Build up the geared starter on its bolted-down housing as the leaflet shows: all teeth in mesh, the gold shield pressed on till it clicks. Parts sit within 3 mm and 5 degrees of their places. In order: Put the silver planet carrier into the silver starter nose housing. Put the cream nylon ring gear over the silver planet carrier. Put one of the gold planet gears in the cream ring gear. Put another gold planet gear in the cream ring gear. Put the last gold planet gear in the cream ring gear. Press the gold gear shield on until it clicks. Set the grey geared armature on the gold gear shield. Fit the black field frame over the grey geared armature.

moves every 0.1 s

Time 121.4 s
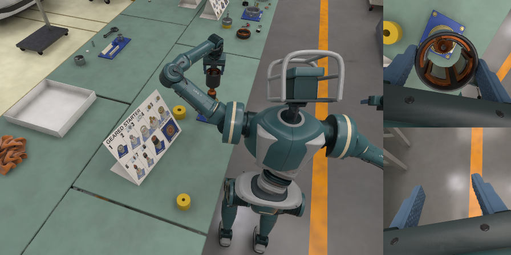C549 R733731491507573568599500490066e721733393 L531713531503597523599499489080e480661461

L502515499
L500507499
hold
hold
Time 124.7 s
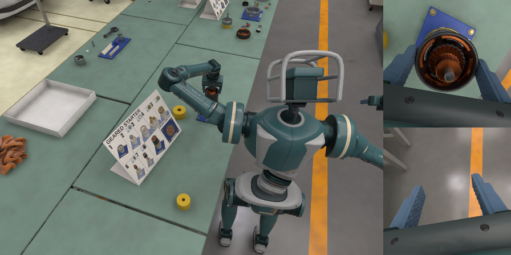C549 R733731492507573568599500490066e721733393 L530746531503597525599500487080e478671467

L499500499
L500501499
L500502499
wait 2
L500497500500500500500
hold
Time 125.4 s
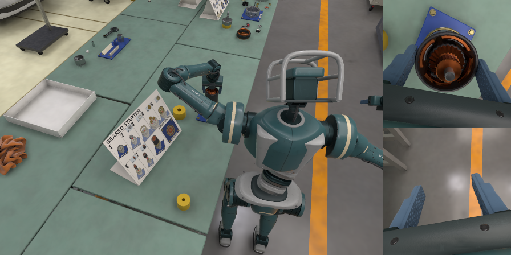C549 R733731492507573568599500490066e721733393 L530746531503597525599500488079e477671466

hold
hold
L500496499
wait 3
L500500500500500500516
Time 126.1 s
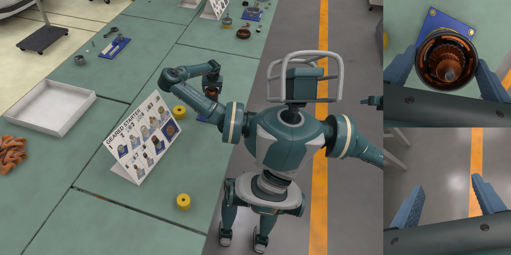C549 R733731492507573568599500490066e721733393 L530746531503597525599500488080e477671466

hold
hold
L500501499
L500500499
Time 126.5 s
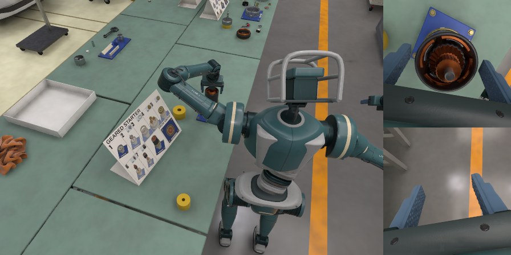C549 R733731491507573568599500490066e721733393 L530746531503597525599500488095e477671466

L500497499
L500492500
L500479500
L503467500501501500500
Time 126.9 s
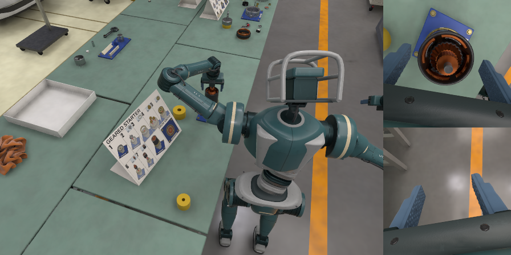C549 R733731491507573568599500490066e721733393 L530739531503597525599500488095e477670465

L513464500504505499500
L524469501507510497500
L531477502509513496500
L533483502510514496500
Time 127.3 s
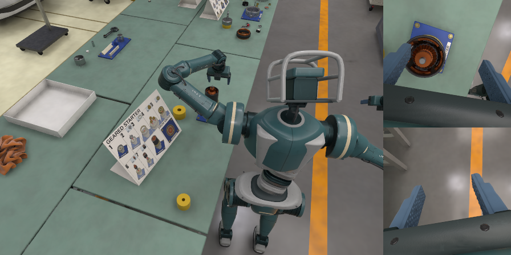C549 R733731491507573568599500490066e721733393 L541727532512593535596498472095e478666463

L534486501510514496500
L534486501510514496500
L534485501510514495500e504499505
L534485501510513495500e503499505
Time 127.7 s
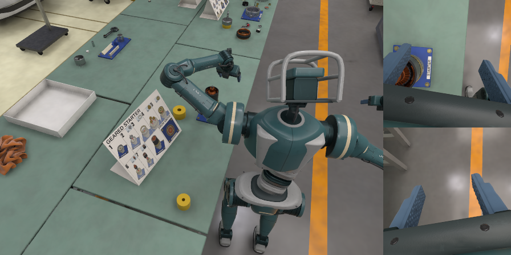C549 R733731491507573568599500490066e721733393 L556720533526586544588498453095e480664465

L530487501509512496500
L526489501508511497500
L518492500506508497500
L511495500504505498500
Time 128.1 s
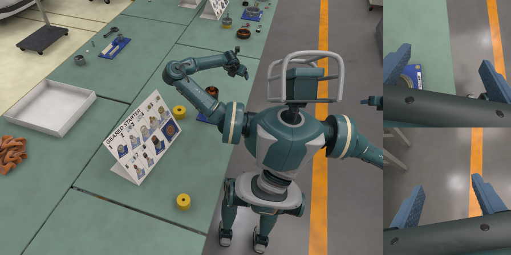C549 R733731491507573568599500490066e721733393 L565716533536580549580500441095e482663467

hold
hold
L500500500
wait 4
L500501501
hold
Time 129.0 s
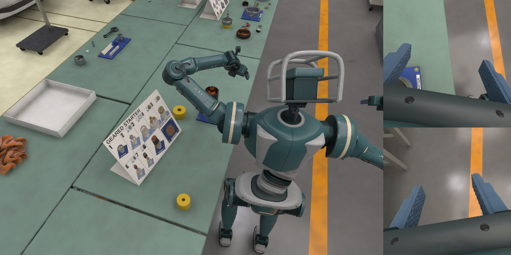C549 R733731491507573568599500490066e721733393 L566716533537579549580500440095e483662467

hold
hold
hold
hold
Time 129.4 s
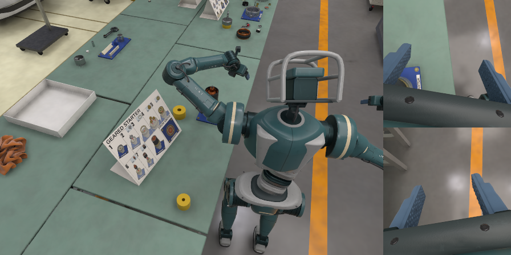C549 R733731491507573568599500490066e721733393 L566716533537579549580500440095e483662467

hold
hold
hold
hold
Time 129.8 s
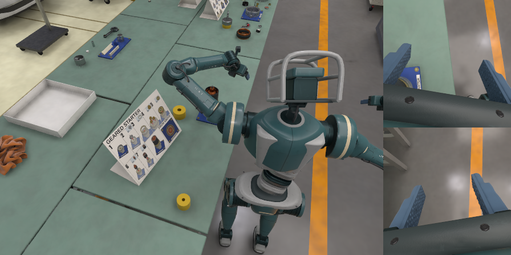C549 R733731491507573568599500490066e721733393 L566716533537579549580500440095e483662467

done
